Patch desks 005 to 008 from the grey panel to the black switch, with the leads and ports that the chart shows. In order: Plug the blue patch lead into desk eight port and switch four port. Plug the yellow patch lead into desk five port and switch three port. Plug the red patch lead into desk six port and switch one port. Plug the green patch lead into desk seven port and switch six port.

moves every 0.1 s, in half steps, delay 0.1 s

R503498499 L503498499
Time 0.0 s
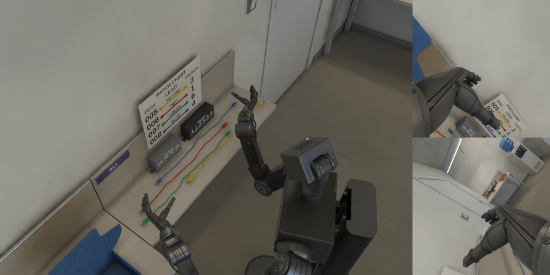C550 R530781554453483587586511549080t513490603i518589604m503590605r489590602l476588586e557853482 L448790426514483598599503486081t513510603i518411604m503411605r489410602l476412586e506837331

Lm500501500
Li498500500m500516499r500509501l500502501
Li497500500m500537488r500536496l502520506
Li496500500m501547468r502554473l505545497
Li497500500m502536463r502545457l506552474
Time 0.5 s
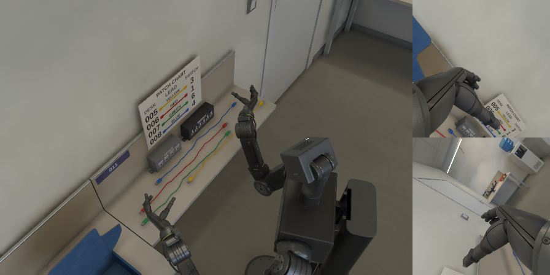C550 R530781554453483587586511549080t513490603i518589604m503590605r489590602l476588586e557853482 L448790426514483598599503486069t513510603i515411604m504447593r489445597l478433591e506837331

Lm502517472r502522461l504534460
Li499500500
Lm500502494l500500487
Lm500500496r500500498l501500498
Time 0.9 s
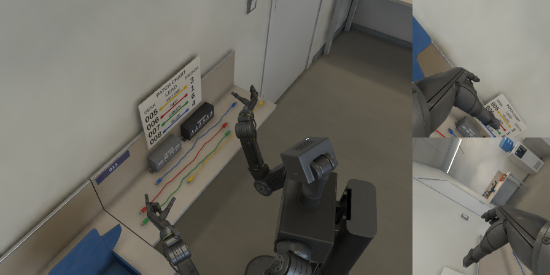C550 R530781554453483587586511549080t513490603i518589604m503590605r489590602l476588586e557853482 L448790426514483598599503486061t513511603i513411604m505463566r491467559l482467553e506837331

Rm500499500 Lr500500498l500500498
Ri498500500m500484499r500491501l500498501
Ri496500500m500463488r500464495l502480506
Ri496500500m501452468r502446473l505455497 Lr500499499
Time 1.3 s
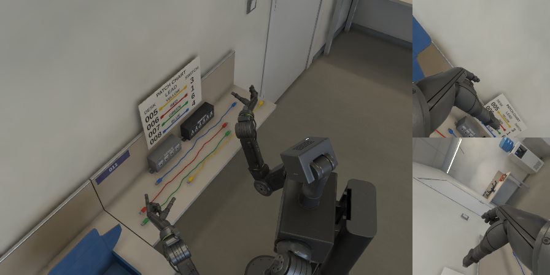C550 R530781554453483587586511549080t513490603i517589604m503581605r489585603l477586587e557853482 L448790426514483598599503486061t513511603i513411604m505463563r491467557l482467551e506837331

Ri497500500m502463463r502456456l506448474
Rm502483472l504466460
Lr500500499
Rm500499495l500500487
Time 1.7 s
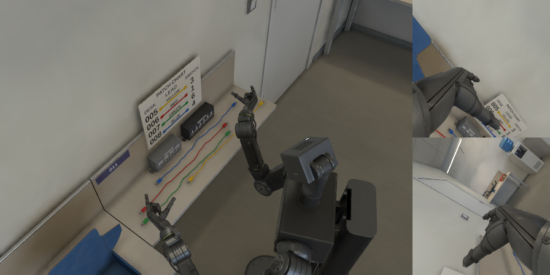C550 R530781554453483587586511549060t513490603i513589604m505537567r491534561l482532559e557853482 L448790426514483598599503486061t513511603i513411604m505463562r491466556l482467551e506837331

Rm500500496r500500498l501500498
R501496498r500500498l500500498 L501494498
R501484498l500500498e500484500 L501482498e500482500
R503466499r500500498e501466498 L503466499e500466500
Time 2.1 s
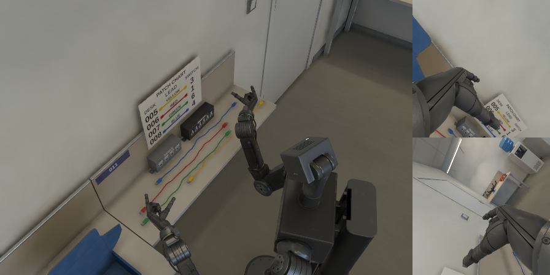C550 R530781554453484587586511549061t513489603i513589604m505536563r491533558l482532552e557853482 L448789426514483598599503486061t513511603i513411604m505463562r492467555l482467550e506837331

R503448499r500500498l500500499e497450501 L503448499e499450502
R503436499e490442505 L503436499e495444504
R503436499e492442505 L503436499e495444504
R501440498e495444504 L503440499e496444502
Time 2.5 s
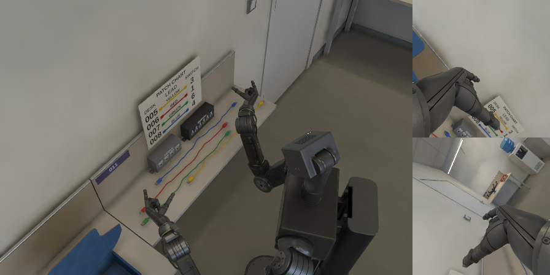C550 R530772554453484587586511549061t513489603i513589604m505536563r491533556l482533550e556846482 L448781426514483597599503486061t513511603i513411604m505463562r492467555l482467550e506830331

R503446499e500446500 L503446499e500446500
R504444498e497446501 L503444499e500446500
R504446498e500446500 L503446499e500446500
R503444499e500446500 L503444499e500446500
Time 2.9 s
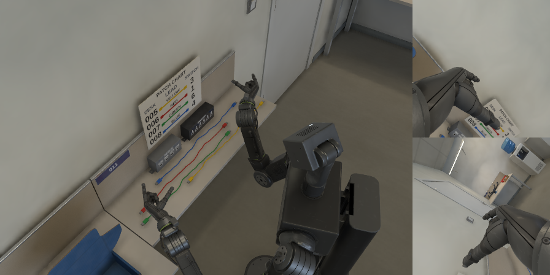C550 R530762554453484587586511549061t513489603i513589604m505536563r491533556l482533550e555836483 L448771426514483597599503486061t513511603i513411604m505463562r492467555l482467550e506821331

R503450499e505448496 L501450498e501446498
R503462499e510456492 L501462498e505452496
hold
hold
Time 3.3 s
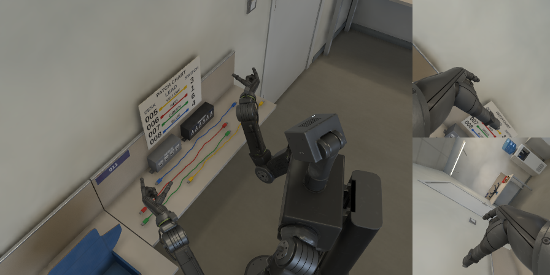C550 R530755554453483587586511549061t513489603i513589604m505536563r491533556l482533550e556828482 L448764426514483598599503486061t513511603i513411604m505463562r492467555l482467550e506812331

L503498499
hold
hold
hold
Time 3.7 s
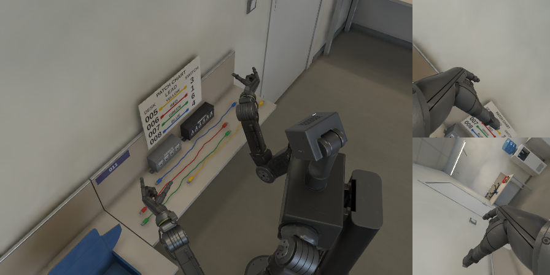C550 R530755554453484587586511549061t513489603i513589604m505536563r491533556l482533550e557826482 L448763426514483598599503486061t513511603i513411604m505463562r492467555l482467550e506811331

hold
B502497497
B507489491
B513479483
B518469475
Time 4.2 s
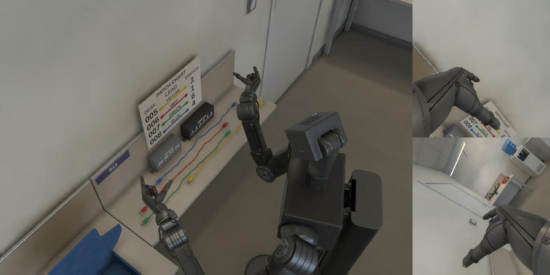C550 R532754555454483587587511548061t513489603i513589604m505536563r491533556l482533550e557826484 L448763428515482597599503485061t513511603i513411604m505463562r492467555l482467550e505811334

B522460468
B526453462
B529448458
B531445456
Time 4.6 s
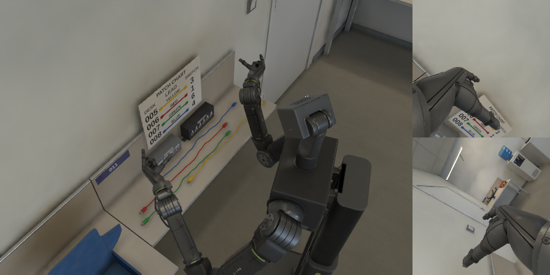C550 R541755579462484591591511540061t513489603i513589604m505536563r491533556l482533550e560826505 L446763461524483595597503476061t513511603i513411604m505463562r492467555l482467550e494811361

B532444454
B532444454
B530446456
B528450460
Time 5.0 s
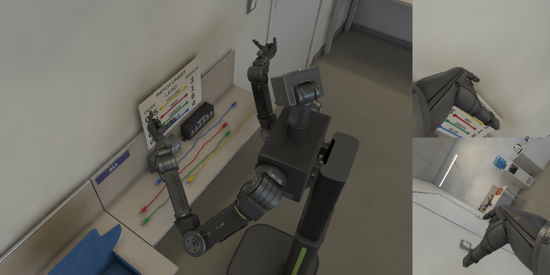C550 R559755611475484595596511527061t513489603i513589604m505536563r491533556l482533550e568826535 L449764507537483591593503463061t513511603i513411604m505463562r492467555l482467550e483811400

B525456465
B521464471
B516473477
B510482485
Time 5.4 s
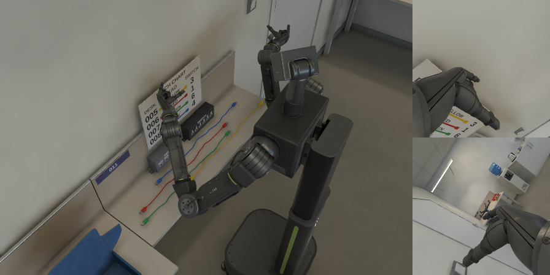C550 R577755635486484598598511516061t513489603i513589604m505536563r491533556l482533550e577826557 L456763544547483587588503453061t513511603i513411604m505463562r492467555l482467550e478811433

B505492494
R500496492
hold
hold
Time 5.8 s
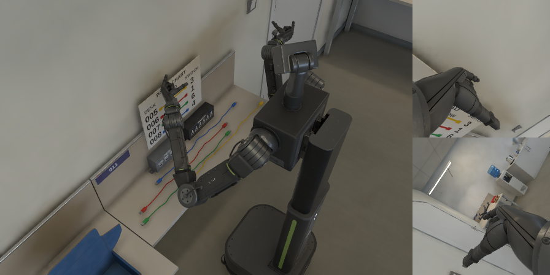C550 R582755640488483598598511514061t513489603i513589604m505536563r491533556l482533550e580827563 L459763552549483585587503451061t513511603i513411604m505463562r492467555l482467550e477811441

hold
hold
hold
hold
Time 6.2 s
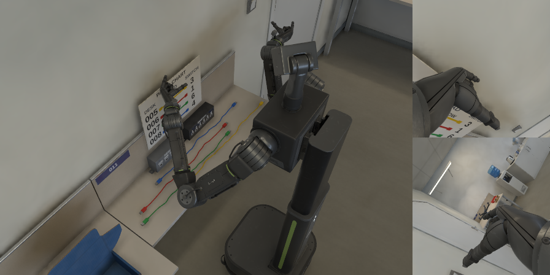C550 R581755640488484598598511514061t513489603i513589604m505536563r491533556l482533550e580826563 L458763552549483585587503451061t513511603i513411604m505463562r492467555l482467550e477811441

hold
E507502
E529510
E561522
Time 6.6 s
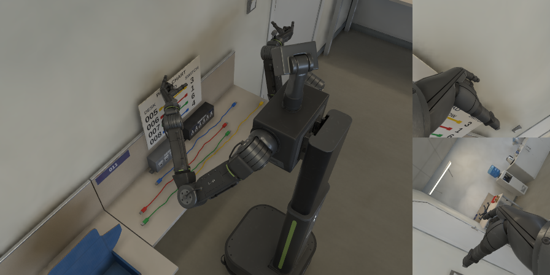C550 R581755640488483598598511514061t513489603i513589604m505536563r491533556l482533550e580826563 L458763551549483585587503451061t513511603i513411604m505463562r492467555l482467550e477811441

E593534
E613541
E616542
E601536
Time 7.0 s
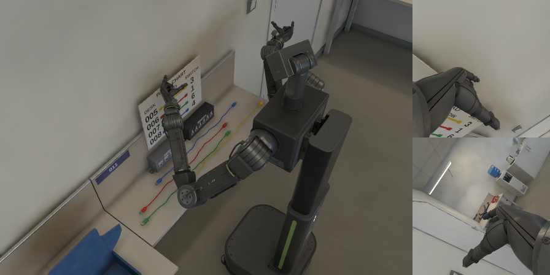C550 R581755640488484598598511514061t513489603i513589604m505536563r491533556l482533550e580826563 L458763551549483585587503451061t513511603i513411604m505463562r492467555l482467550e477811441

E570525
hold
hold
hold
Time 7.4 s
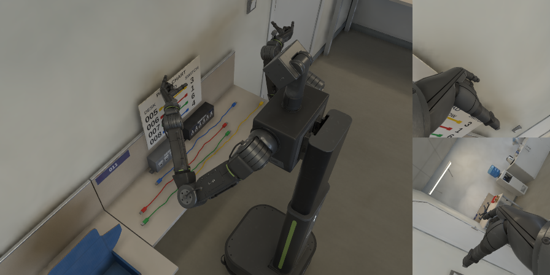C550 R581755640488483598598511514061t513489603i513589604m505536563r491533556l482533550e580826563 L458763551549483585587503451061t513511603i513411604m505463562r492467555l482467550e477811441

hold
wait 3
R500502497499500498500t500506501i500495501 L500502497500500503500t500494501i500506501
R499504498499498496500t500511501i500489501 L500508493498498504500t500489501i500511501
R496510498498498491500t500512501i500488501 L497518490496496508500t500488501i500511501
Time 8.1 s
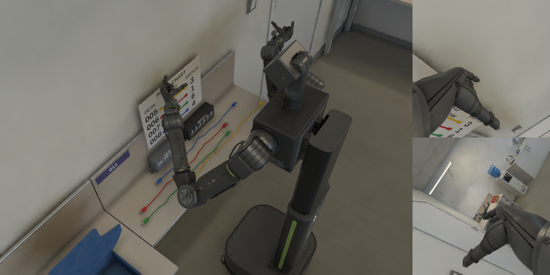C550 R581755640488484598598511514059t513491604i513588604m505536563r491533556l482533550e580827563 L458763551549483585587503451059t513509604i513413604m505463562r492467555l482467550e477811441

R493516498497496487500t500513500i500487500 L493526485494496512500t500487500i500512500
R490524497495494481500t500512500i500487500 L490536480492494516500t500488500i500513500
R486530495494492476500t500513500i500487500 L488548474490492520500t500487500i500512500
R482536496492492470500t500513500i500488500 L484560469487490525500t500487500i500512500
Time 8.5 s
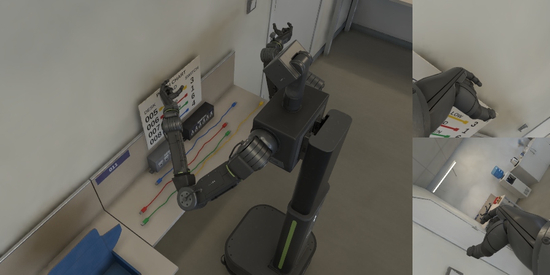C550 R580757640485486598599504516035t513506604i513571605m505536563r491533556l482533550e583828560 L457768549548489587588507453035t513494604i513429605m505463562r492467555l482467550e477810437

R479542496492490466500t500503500i500498500 L483570465485488529500t500497500i500502500
R475548497491488462500t500506499i500494499m500500498r500501498l501500499e561514468 L479580460482486532500t500494499i500506499m500500498r500499498l500500498
R474552495488488459500t500499500i500498500m499500500r500500499l501500500e567510469 L478586459481484535500t500501500i500503500m499500500r500499500l501500500
R472556496487488457500t500503500m500500501e566506472 L477590457481484537500t500497500m500500501
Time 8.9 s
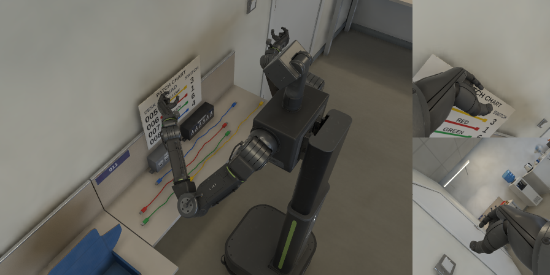C550 R575766639477495597596483522019t513517604i513561605m505537562r491534555l482533550e594831554 L453782543541506591589518458020t513483604i513439605m505463562r492466555l482467550e479808426

R472556496489486456500i500499500m500500501 L477594457479484539500m500500501r500500501
R472556496489486456500t500508499i500493499m500500499r500500499l500500499 L476594456479484539500t500492499i500507499m500500499r500500499l500500499
R472556496489486456500t500501500i499500500m500501500r500500501l500501500 L476594456479484539500t500499500i500501500m500500499r500501500l499500500
R472556496489486456500t500505499i500495499m500500499r500501500 L476594456479484539500t500495499i500505499l500500499
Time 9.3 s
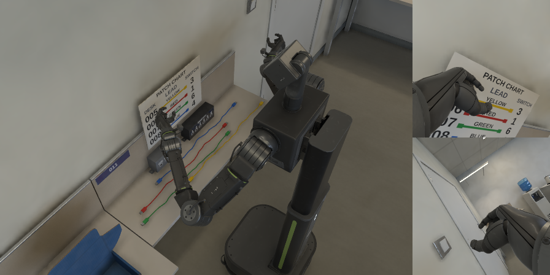C550 R571775639471507595588464530016t513519604i513558605m505536562r492533555l482533550e602832550 L449796537531522593587532463016t513481604i513442605m505463562r492466555l482467550e482808419

R472556496489486456500t500498501i500503501m500500501r500500501l500500501 L477596457478484537500t500502501i500497501m500500501r500500501l500500501
R472554496489488456500e550492497 L477594457478484537500
R471554495487488457500e547490502 L478594459479484539500
R471552495487488457500t500499500 L478594459479484539500t500501500
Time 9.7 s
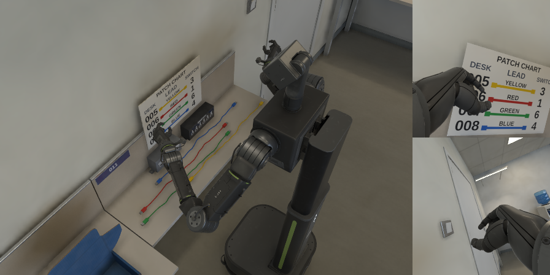C550 R565785638467521592573444538014t513520605i513558605m505536562r492534556l482533550e611831548 L444813529515539591582546466014t513480605i513442606m505464562r492466556l482467550e487810414

R471552495487486457500 L479592460478484537500
R471550495489486456500 L481584462476484534500
R471550495487486454500 L485576464473484531500
R471550495489486456500 L489564466471486528500
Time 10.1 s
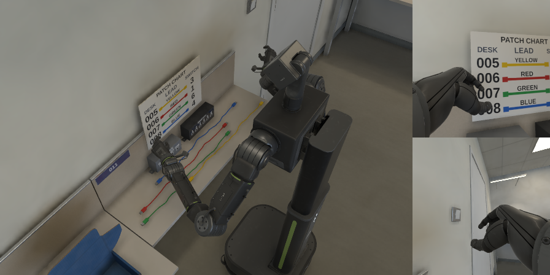C550 R560794637468535588554430547016t513519605i513559606m505536562r492534556l482533550e617829548 L440829522497552585574559467016t513481605i513441606m505464562r492466556l482467551e495815413

R471550495489486456500e530484520 L491554469468486524500
R472550494487486457500e528482524 L496544472466488521500
R472550494487486457500e524484527 L500534477463488518500
R471550495489486456500e516486528 L504522479460488513500
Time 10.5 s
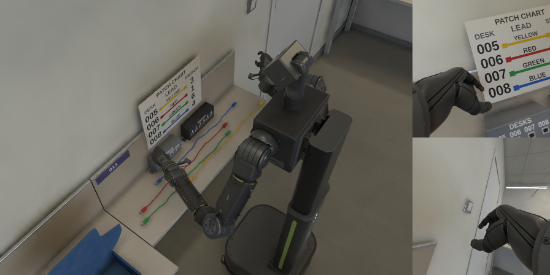C550 R554804636474550582527422556016t513519605i513559606m505536562r492534556l482533550e623826552 L437840516481567572567563460016t513481605i513441606m505464562r492466556l482467551e503819414

R470550493489486456500e512486529 L507514482457486510500
R470552493487486454500e506486531 L508510484456486509500
R470550493487488457500e503486533 L509506485456488509500
R471550495489488456500e498488534 L509504485455488507500
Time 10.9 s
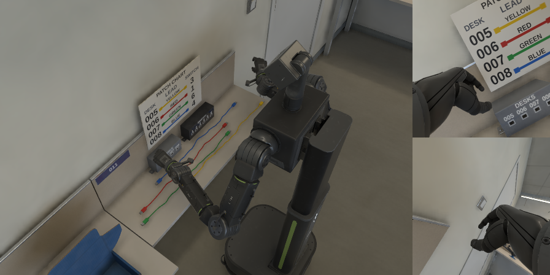C550 R550812635481560578505421562016t513519605i513559606m505536562r492534556l482533550e624824556 L438844513473579555567556451016t513481605i513441606m505463562r492466556l482467551e507822415

R470550493489486456500 L509504485455488507500
R470552493486486455500 L509504485455488507500
R468550492487486457500 L511506484456488506500
R468552494487486457500 L509506485455488507500
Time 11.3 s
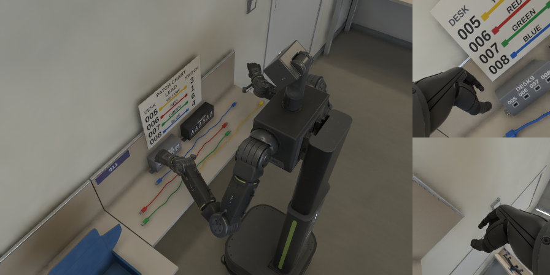C550 R545822634493568573480428566016t513519605i513559606m505536562r492534556l482533550e624823561 L439845510466589530568545442016t513481605i513441606m505463562r492466556l482467551e507824418

R468550494489486456500 L509506485455488507500
R468552494489486456500 L509508485455488507500
R470552493489486456500 L509508485458486507500
R468552492487486457500e461508512 L509508485456486506500e485506537
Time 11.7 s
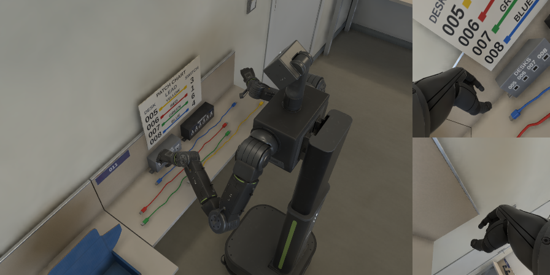C550 R539831633506573568457440568016t513519605i513559606m505536562r492534556l482533550e620822566 L440847507462592503571532437016t513481605i513441606m505463562r492466556l482467551e506825423

R468550492487486457500e455512504 L509508485455488507500e487506538
R467552493487488457500 L507510487455488507500e497510545
R467554493489488456500e450512503 L506512488456488509500e513518553
R466556496489488456500e445514497 L504518492458488507500e521520560
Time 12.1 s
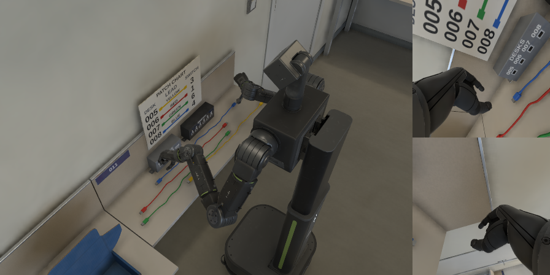C550 R534841632522574564437461567016t513519605i513559606m505536562r492534556l482533550e611824568 L441849503459587474575516436016t513481605i513441606m505463562r492466556l482467551e505827432

R466560498488486459500e443512498 L501526494460490508500e533522563
R466560501488488461500 L496532498463490508500e537520565
R467560503490488465500 L493534500469492509500e535516559
R471556505492490470500 L492536503473494508500e522510549
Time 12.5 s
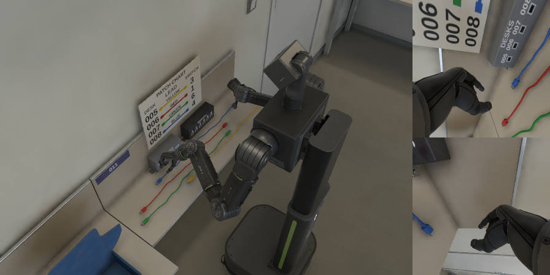C550 R529850632535571562426480564016t513519605i513559606m505536562r492534556l482533550e603825568 L441852502458579455579506438016t513481605i513441606m505463562r492466556l482467551e509830440

R474552505493492475500 L492534506478496507500
R479542506494494482500 L492532506482498506500
R482534506495496486500 L492528506489500506500
R488526504495496491500 L492522506494500505500
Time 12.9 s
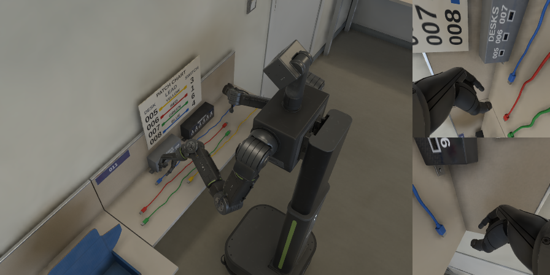C550 R524860633543567561421495561016t513519605i513559606m505536562r492534556l482533550e596825569 L439858502457569442580501440016t513481605i513441606m505463562r492466556l482467551e512831447

R492518503498498494500 L495516504497500502500
R496510501 L496510501
R497504500 L500504500498500501500
L500502500
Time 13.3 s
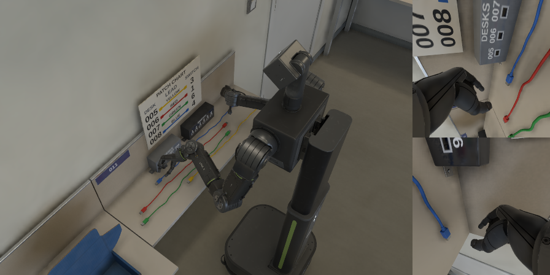C550 R523864634545566560420500560016t513519605i513559606m505536562r492534556l482533550e592825569 L438861503455566440580500441016t513481605i513441606m505463562r492466556l482467551e511831449

R500500500
hold
hold
hold
hold
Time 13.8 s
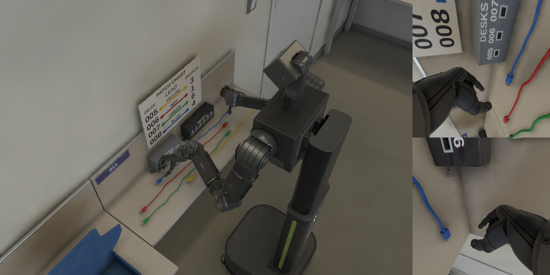C550 R522864634545566560420500560016t513519605i513559606m505536562r492534556l482533550e592825570 L438861503455566440580500440016t513481605i513441606m505463562r492466556l482467551e511831449

hold
L500498497
R502496496 L502498496
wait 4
R504508499 L496510501
R507518500500498500500 L489524506
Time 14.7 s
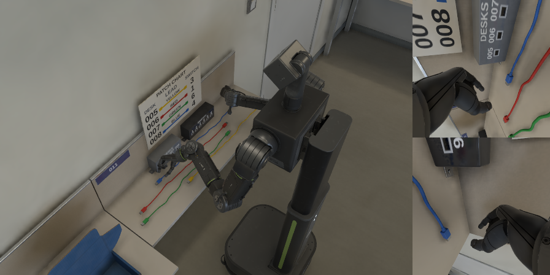C550 R522864634545566560420500560016t513519605i513559606m505536562r492534556l482533550e592825569 L438861503455566440580500440016t513481605i513441606m505463562r492466556l482467551e511831449

R514538499 L478548514
R520556500502498499500 L471566522
R522568499 L471572522502502499500
R522568499 L476570518
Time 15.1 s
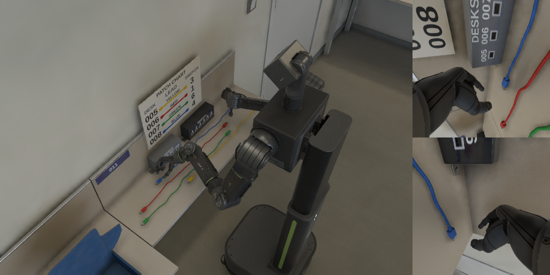C550 R524869634545565561420500560016t513519605i513559606m505536562r492534556l482533550e593825569 L435868505455566439581500441016t513481605i513441606m505463562r492466556l482467551e509831452

R516558498 L486560511
R510544497 L494550505
R504530499 L498538501
R502518499 L500528500
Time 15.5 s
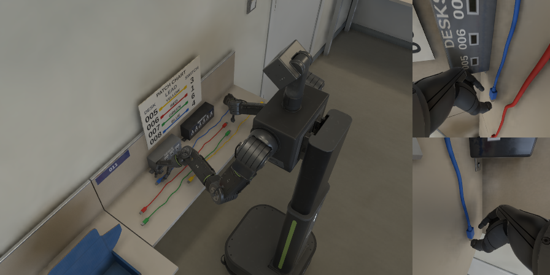C550 R527880634545565561419500559016t513519605i513559606m505536562r492534556l482533550e592826566 L432880508455566440580500440016t513481605i513441606m505463562r492466556l482467551e507829458

R502510499 L502516499
L502508499
L502502499500500500500
hold
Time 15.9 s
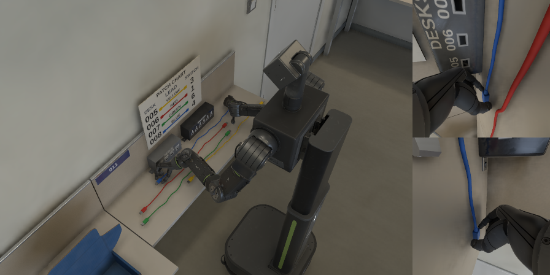C550 R527882634545565561419500559016t513519605i513559606m505536562r492534556l482533550e592826566 L431883508455566440580500440016t513481605i513441606m505463562r492466556l482467551e507829459

hold
R500500500t500501500i500499500 L503500498t500499500i500502500
R501500502t500506499i500494499m500500499r500500499l500500499 L504500499t500494499i500507499m500500499r500500499l500500499
Rt500503500i500497500m500501500l501500500 Lt500492499i500508498m500500497r500500497l501500498
Rt500505500i500494500m500501500 L504500499i501508498
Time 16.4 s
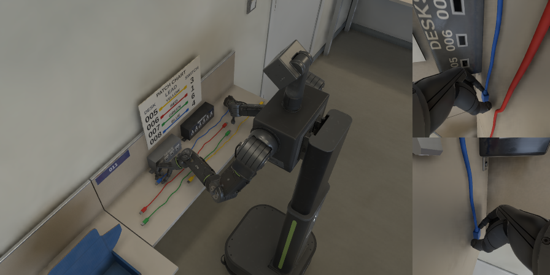C550 R527883634545565561419500559012t513522604i513556605m505536562r492534555l482533550e591826566 L432883508455566440580500440012t513478604i513444605m505464562r492466555l482467550e507829459

Rt500503500i500496500m500500501 Lt501495499m500500497l501500498
Rt500504500i500494500 Lm500500497r500500498l500500498
Rt500504500i500494500 Lr500500498l500500498
Rt500504500i500495500 Lt500498500i500503500m500500498r500500498l500500498
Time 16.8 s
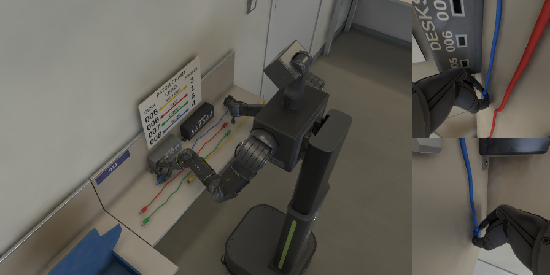C550 R527883634545565561419500559006t513525604i513552606m505537563r492534555l483533550e591826566 L432883508455566440580500440005t513473604i514448604m505463558r492466553l482467548e507829459

Rt500503499i500496498m500500499 Lr500499498l500499498
Rt501508497i502492496m500500498r500500499l500500499 Lt500497499i500504499m500499499
Rt501513496i502487495m500500497r500500497l500500498 Lt500496499i500505499m500499499
R499498498499498498500t501514496 Lr500499499l500499499
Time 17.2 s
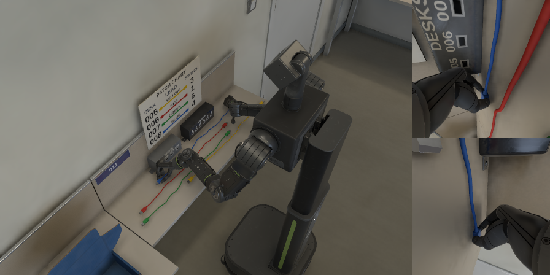C550 R527883634545565561419500559005t513526605i513550605m505537562r492534555l483533550e591826566 L432883508455566440580500440005t513473604i513448605m505463556r492466550l482466546e507829459

R500492497499496498500t501513496m500500497l501500498 L502494496500502500500
R504484495500494500500r500500498l501500498 L504486495500506500500
R508474491500488500500m500500497r500500498 L508472494500512500500
R512462486500482500500r500500498l500500498 L515460493500520500500t501495499
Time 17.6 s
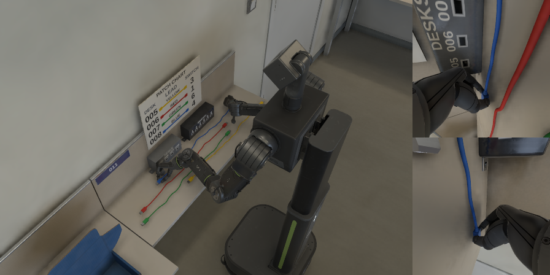C550 R527881634544565562418500557003t513527604i513550605m505537559r492533552l483533547e594826567 L432882508454566441579500438005t512473604i513449605m505463556r492465549l482466545e508830456

R513456475500474500500 L530456492500528500500
R514456459500468500500m500500497r500500498l500500498 L545456493500534500500t500494499i501506498
R515464438500462500500e584482511 L561464494500540500500t500493498i501508497m500500499r500500499l500500499
R514472423500456500500 L573472497500544500500t500492498i501509497m500500498r500499498e516498412
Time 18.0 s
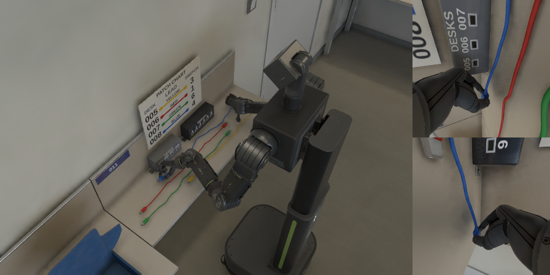C550 R529875631535565567411501546003t513527604i513550605m505537556r492533550l482533545e603825568 L436876507447566448570500428005t513473604i513449605m505463556r492465549l482465545e510831448

R514478413500454500500m500500498r500501499l500501499 L582478498501548502500t501490497i502510497e513492412
R516482409500452500500 L584482498500548500500t502489497i502510497m500500498l500499499e510488414
R515484408498452501500 L587484498500548500500t502488496i502511496e508484418
R515484408498452501500 L587484498500548500500
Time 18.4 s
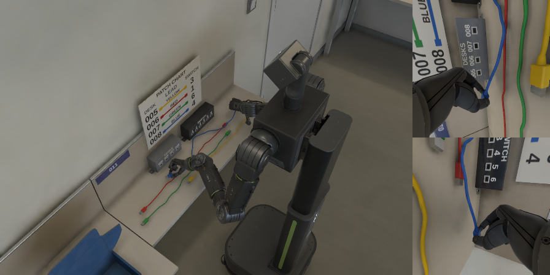C550 R531871618517565574402501522003t513527604i513550605m505537554r492534549l482534544e617821570 L449871508434566464548500412004t512473604i514450605m505462554r492464548l482465544e513830433

R515484408498454501500m500501499r500501499l500501499 L587484498500548500500t501488496i501512496
R513484409500454500500 L584484498500550500500
R507486414500452500500 L576486504500550500500
R499490423500452500500 L565492513500550500500
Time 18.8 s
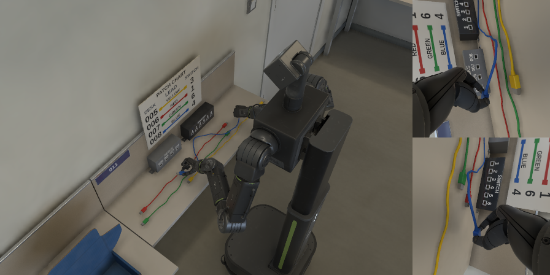C550 R533868602496566575400500495004t513527604i513550605m505538553r492535548l482535543e628815571 L463869509427566483522500402004t513472604i513450605m505463553r492464547l481465543e514827421

R483496435500452500500r499501499 L548500526500548500500
R468504449500452500500 L529506538500548500500
R451510462498452501500 L512514551500548500500
R440514471498452501500 L501518557502548499500
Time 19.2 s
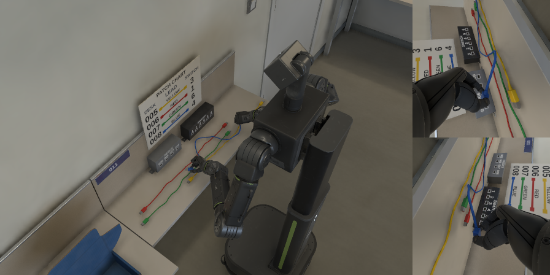C550 R530867590476565572405501467004t513527604i513550605m505538552r491536547l482535543e631810575 L472868513425566505494500400004t512472604i513450605m505463553r492464547l481465543e509823416

R432516477498452501500 L496520564500548497500
R429516479498450501500 L496520564500550497500
R429516479498450501500 L493518563500548500500
R429516484498452501500 L490518563500546500500
